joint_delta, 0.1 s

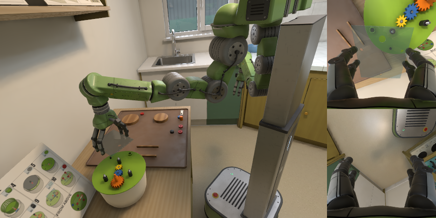R joints 48 -32 38 111 107 163 -31, 252 -384 36, 0 0 -100, 0 100 0, 126, tips 18 -74 147, 18 74 147, -18 74 147, -18 -74 147. L joints 62 23 72 15 125 141 -18, 332 666 193, 0 0 -100, -14 99 0, 110, tips 18 64 147, 18 -63 147, -18 -63 148, -18 63 147. Torso joints 746. Base. Camera -267 874 647, 66 -57 -49, -69 -71 -12

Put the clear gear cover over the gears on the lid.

R499497506497496503498500i500500500m500500500r500500500 L537524476505498501282485t500486502i500524502m500521502r500476502 T499 B500500500
